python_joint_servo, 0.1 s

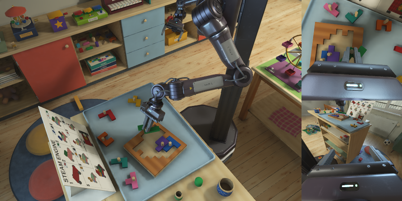R joints 0 51 -17 82 -75 36 158, 360 -206 127, 4 95 -30, 97 3 23, 110. L joints -43 12 45 118 -34 -61 -102, 236 558 107, 20 46 -86, 92 -39 1, 12. Torso joints 827. Base. Camera -67 1155 1036, 28 -62 -74, -93 -36 -5
right.servo_j([-0.008, 0.888, -0.298, 1.427, -1.313, 0.630, 2.763])
right.gripper.move(0.110)
left.servo_j([-0.749, 0.213, 0.785, 2.059, -0.590, -1.058, -1.785])
left.gripper.move(0.012)
torso.move(0.827)
base.move(0.000, 0.000, 0.000)

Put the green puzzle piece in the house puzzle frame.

right.servo_j([-0.008, 0.888, -0.297, 1.428, -1.313, 0.630, 2.764])
left.servo_j([-0.760, 0.161, 0.836, 2.054, -0.545, -1.105, -1.750])
left.gripper.move(0.006)
